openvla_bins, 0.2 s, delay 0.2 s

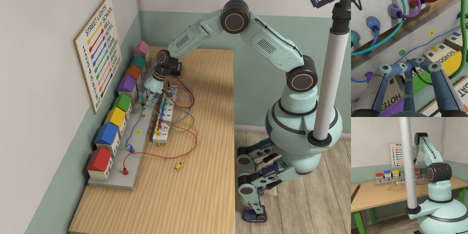R -147 -56 1415, -44 81 39, -76 -10 -64, 1, tips 0 -3 141, 11 2 144, -10 3 144. Base. Camera 1790, -2 -72 -69

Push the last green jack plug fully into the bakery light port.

128 128 129 128 128 128 57 128 128 128 128 128 128 128 128 128 128 128 128
